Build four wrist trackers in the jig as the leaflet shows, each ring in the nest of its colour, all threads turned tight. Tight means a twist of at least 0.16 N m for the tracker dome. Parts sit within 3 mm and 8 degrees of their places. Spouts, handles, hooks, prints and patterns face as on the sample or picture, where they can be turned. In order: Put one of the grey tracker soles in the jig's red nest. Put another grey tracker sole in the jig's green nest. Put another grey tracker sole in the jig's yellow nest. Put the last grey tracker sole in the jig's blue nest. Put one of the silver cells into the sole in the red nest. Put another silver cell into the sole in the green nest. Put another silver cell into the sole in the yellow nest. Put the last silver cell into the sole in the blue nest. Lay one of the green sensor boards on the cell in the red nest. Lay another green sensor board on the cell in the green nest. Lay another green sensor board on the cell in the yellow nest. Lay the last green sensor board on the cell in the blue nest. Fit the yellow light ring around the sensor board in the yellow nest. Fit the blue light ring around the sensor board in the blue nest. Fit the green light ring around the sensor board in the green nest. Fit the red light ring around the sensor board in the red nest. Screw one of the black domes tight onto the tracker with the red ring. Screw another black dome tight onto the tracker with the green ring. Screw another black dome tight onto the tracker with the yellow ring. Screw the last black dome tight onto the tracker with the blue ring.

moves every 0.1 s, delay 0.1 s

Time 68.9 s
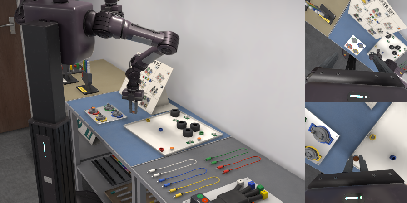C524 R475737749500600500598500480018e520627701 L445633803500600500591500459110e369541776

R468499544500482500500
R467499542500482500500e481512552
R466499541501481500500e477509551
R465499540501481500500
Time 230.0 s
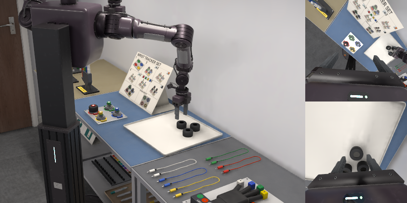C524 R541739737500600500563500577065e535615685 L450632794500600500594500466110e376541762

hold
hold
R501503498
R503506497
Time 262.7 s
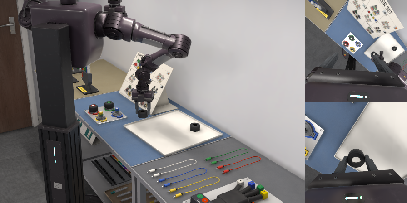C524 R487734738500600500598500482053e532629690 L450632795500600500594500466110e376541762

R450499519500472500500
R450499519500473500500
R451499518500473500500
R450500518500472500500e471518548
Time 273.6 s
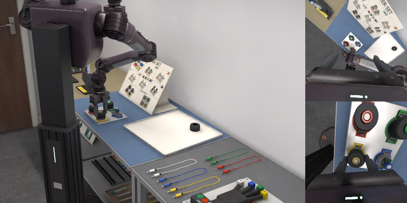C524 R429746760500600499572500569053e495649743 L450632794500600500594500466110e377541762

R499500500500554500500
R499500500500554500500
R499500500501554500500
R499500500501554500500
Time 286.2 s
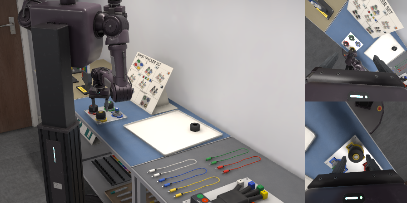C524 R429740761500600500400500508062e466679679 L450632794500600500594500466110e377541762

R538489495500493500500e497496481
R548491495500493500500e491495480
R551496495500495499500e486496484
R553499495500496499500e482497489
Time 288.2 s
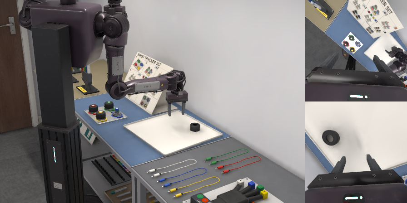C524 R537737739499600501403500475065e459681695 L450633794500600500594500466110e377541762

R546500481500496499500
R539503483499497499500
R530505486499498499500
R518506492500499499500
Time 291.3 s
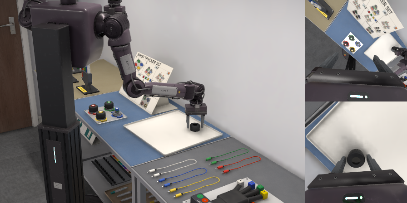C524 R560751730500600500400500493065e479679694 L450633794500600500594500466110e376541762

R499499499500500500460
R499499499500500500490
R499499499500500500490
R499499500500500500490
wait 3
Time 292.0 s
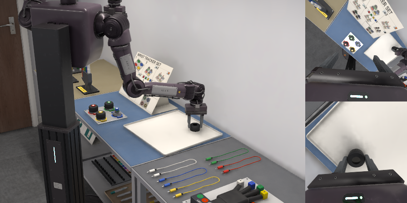C524 R560750730500600501400500493053e479679694 L450633794500600500594500466110e376541762

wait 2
R499488499
R497475500500498500500
R489466505500493500500
R478464512500486500500
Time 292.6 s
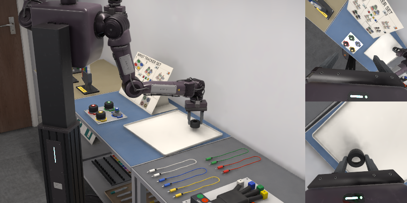C524 R558742731500600501401500489053e476679697 L451633794500600500594500466110e376541762

R467473519499478500500
R459486524499472500500
R455495527500470500500
R454498527501469500500
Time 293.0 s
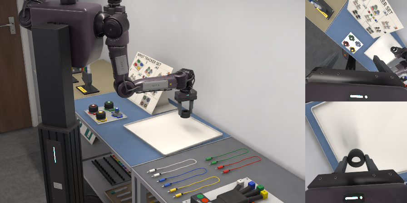C524 R542734741501600500412500452053e465681699 L450632795500600500594500467110e376541762

R453500526500469501500
R453500525500469501500
R453499525500468500500
R452499523500469500500
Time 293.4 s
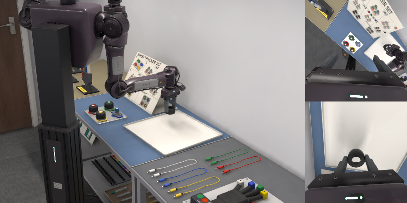C524 R524734751500600500440500420053e458681698 L450632794500600500594500466110e377541762

R451500521500469501500
R451500520501468501500
R450499518501468500500
R449499516500469500500
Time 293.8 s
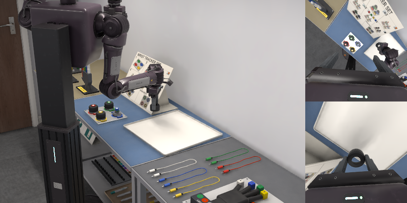C524 R503734760500600500484500401053e452680695 L450633794500600500594500466110e377541762

R449499515500469500500
R449499513500469501500
R448499512500469501500
R448500511500470500500e501500495
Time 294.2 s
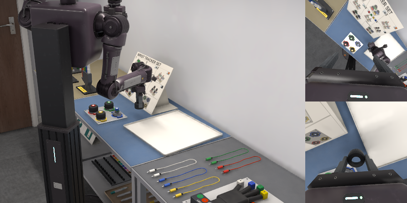C524 R481734767500600500532500405053e449680692 L450632794500600500594500466110e377541762

R449500510500470500500e504501496
R451500510500470501500e505500500
R457500509500474501500e505500504
R465501507500480500500e504501507
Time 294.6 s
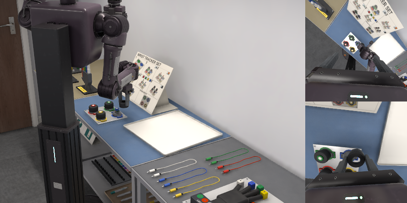C524 R457734772500600500573500432053e451680691 L450632794500600500594500466110e377541762

R478503504500487500500e505501507
R488504502500493501500e505501505
Re503501504
R498500499
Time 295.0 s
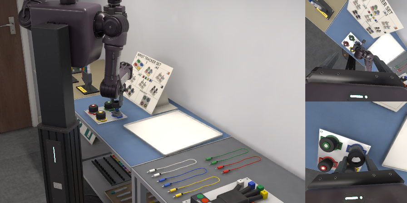C524 R450736773499600499582500442053e453680692 L450633795500600500594500466110e377541762

hold
hold
hold
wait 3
R500504500501500499500
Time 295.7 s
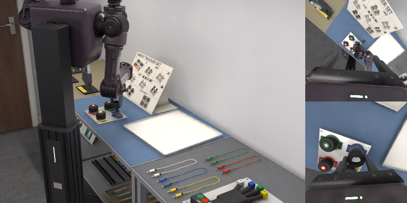C524 R450736773499600499581500442053e453680692 L450633795500600500594500466110e377541762

R501510499
R501516499
R500518499
R500515499
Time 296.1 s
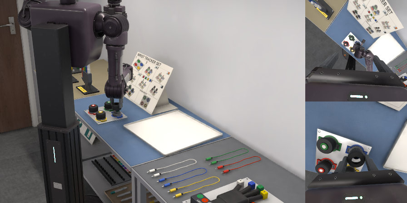C524 R451740773500600500581500442053e460681692 L450632794500600500594500466110e377541762

R499510499
R499506499
R499504499500502500500
R499502499500511500500
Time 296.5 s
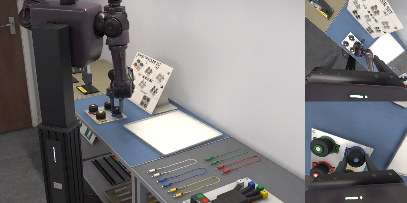C524 R451745773500600500581500442053e467681693 L450633795500600500594500466110e377541762

R499502499500523500500
R499502499500537500500
R499502499500548500500
R499502499500552500500
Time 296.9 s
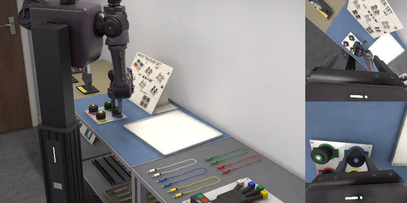C524 R451745773500600500558500419053e466681691 L450632794500600500594500466110e377541762

R499502499500553500500
R499502499500554500500
R499502499500554501500
R499502499500554501500
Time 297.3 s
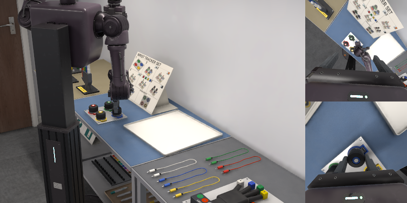C524 R451746773501600500483500401053e464681687 L450632794500600500594500466110e377541762

R499502499500554500500
R500501499500554500500
R500501499500554501500
R500501499500554500500
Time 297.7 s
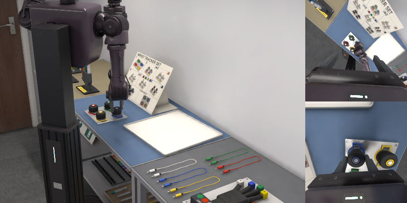C524 R451746773500600500417500444053e462680685 L450633794500600500594500467110e377541762

R499502499500554500500
R500501499500553500500
R500501499500553500500
R500501499500554501500
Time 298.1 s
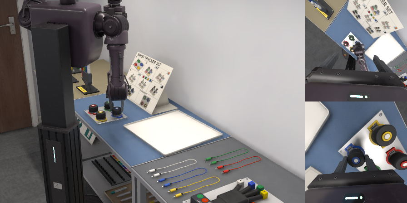C524 R451746773500600499402500520053e461680685 L450632794500600500594500466110e377541762

R500501499500554500500
R500501499500554500500
R500501499500554500500
R500501499500554500500
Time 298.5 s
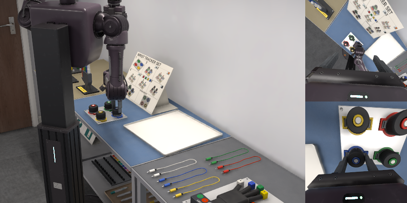C524 R451746773500600500447500585053e459681686 L450632795500600500594500467110e377541762

R500501500501554500500
R500501500501554500500
R500501500500553500500
R500501500500554500500
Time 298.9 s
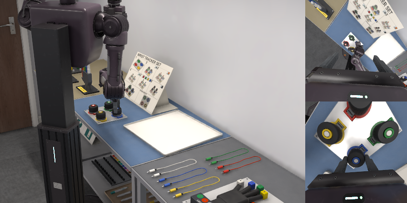C524 R451746773500600500524500597053e455681690 L450632794500600500594500466110e377541762

R500501499501554500500e484499507
R500501499501554500500e490499503
R500501499500554500500e494499502
R500501499500554500500e496499501
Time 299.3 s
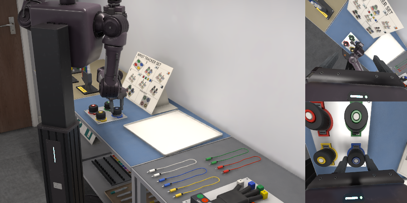C524 R451746773500600500591500541053e450680694 L450632795500600500594500466110e377541762

R500501499500554500500e497500500
R500501499500553500500e496500501
R500501499500552500500e493499503
R500501499500543500500e493499503
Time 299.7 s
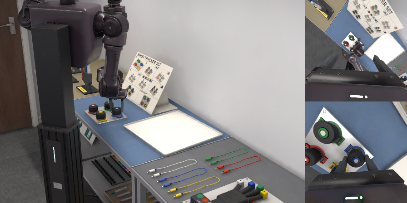C524 R451746773500600500593500464053e449680695 L450632794500600500594500466110e377541762

R500501499500531500510e496499502
R500501499500517500509
hold
hold
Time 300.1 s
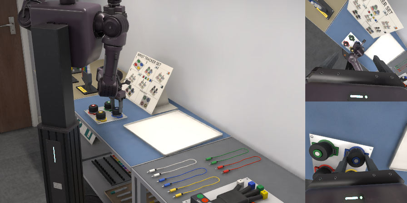C524 R451746773500600500573500432053e449680695 L450632794500600500594500467110e377541762

hold
R498499499
hold
hold
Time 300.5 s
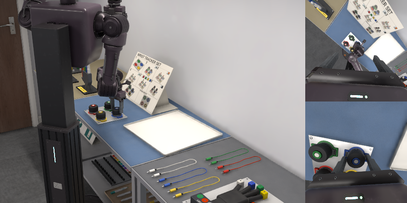C524 R451746773500600500573500431062e448680695 L450633795500600500594500466110e377541762

hold
hold
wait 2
R500500499
hold
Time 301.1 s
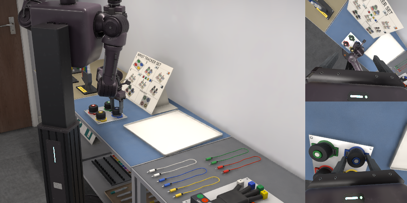C524 R451746773500600500573500431062e448680695 L450632795500600500594500467110e377541762

hold
hold
R500499500500489499500
R500499500500476499500
R500500499500463500500
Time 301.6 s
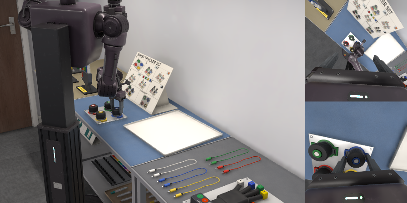C524 R451746773500600500577500436062e449680695 L450632795500600500594500466110e377541762

R500500499500453500500
R499499499501448500500
R499499499501448501500
R499499499500448501500
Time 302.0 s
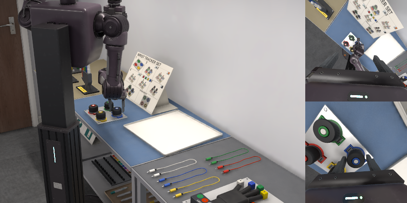C524 R451747773501600500600499498062e455681690 L450633795500600500594500466110e377541762

R500499499500448500500
R499499500500448500500
R499499500500448500500
R499500499501448500500
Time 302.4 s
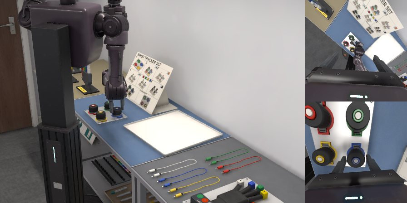C524 R451746773500600500572500570062e459681687 L450632794500600500594500467110e377541762

R500500499501448500500
R499499499500448500500
R499499500500448500500
R499500500500448500500
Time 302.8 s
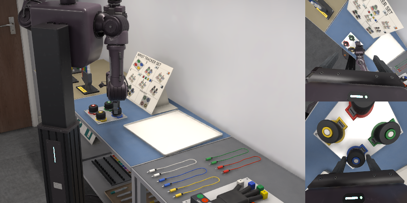C524 R451746773500600500500500600062e461680684 L450632794500600500594500466110e377541762

R500500499500448500500
R500499499500448500500
R499499499500448500500
R499499500500448500500
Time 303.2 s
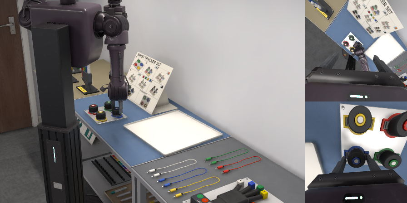C524 R451747773500600500428500570062e462680684 L450633795500600500594500466110e377541762

R499500499500448500500e504501510
R499500499500448500500
R500499500500448500500
R499499499500448500500
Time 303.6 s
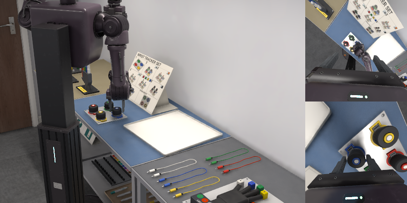C524 R451747773500600500400500498062e464681687 L450633794500600500594500466110e377541762

R499499499500448500500
R499499499500448500500
R499500500500448500500
R499500500500448500500
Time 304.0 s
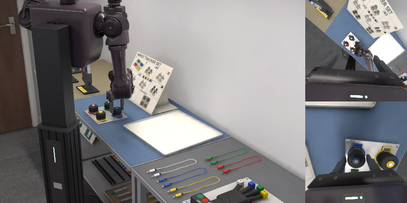C524 R451746773500600500440500420062e468681693 L450632794500600500594500466110e377541762

R499499499500448499500e510498514
R499499499500448500500e506499509
R499500499500448500500e503499505
R499500499500448500500e501500503
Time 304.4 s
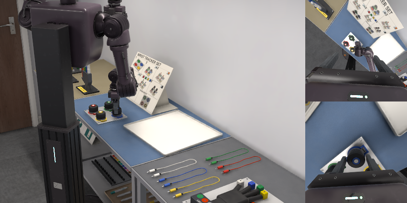C524 R451746773500600500505500400062e471680696 L450633795500600500594500466110e377541762

R499499499500450500500e500500501
R499499500500459500500e499500501
R499499500500470500500e500500501
R499500499500484500500
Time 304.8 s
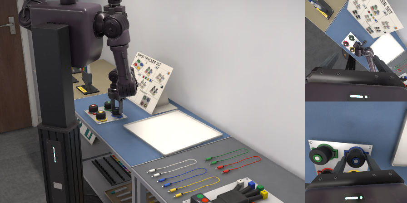C524 R451746773500600500570500429062e471680697 L450632794500600500594500466110e377541762

hold
R500499499
R500499499500500499460
R499499500500500499460
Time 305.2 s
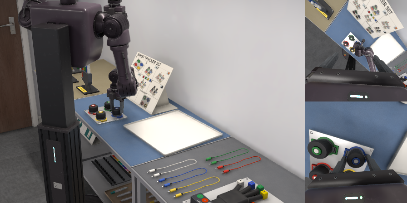C524 R451747773500600500579500439062e471680697 L450633795500600500594500466110e377541762

R499499500500500500460
R499499499501500500460
R499499499501500500490
R499500499500500500490
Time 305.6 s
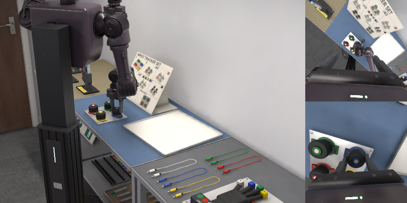C524 R451746773501600501580500439053e472680696 L450633795500600500594500466110e377541762

R499500500500500500490
hold
hold
hold
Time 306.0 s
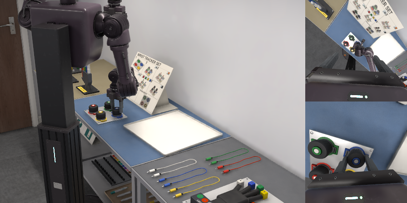C524 R451746773501600500580500439053e472680697 L450632794500600500594500466110e377541762

hold
R499500499500511500500
R499500499500524500500
R499500499500536500500
R500500499500546500500
